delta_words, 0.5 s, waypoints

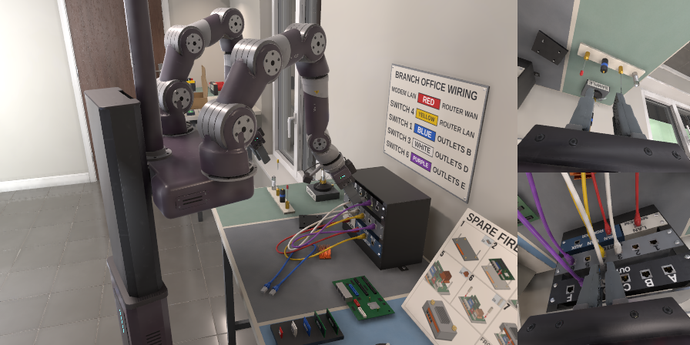R 275 549 1140, 52 85 7, -13 0 99, 12. L 5 526 1441, 43 87 25, -49 0 87, 32. Base. Camera 735, -1 38 93, 100 2 0

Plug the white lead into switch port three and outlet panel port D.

R right 4 up 6 near 4 tipnear 1 ccw 7 tipleft 8 close 12 L right 0 B500500500
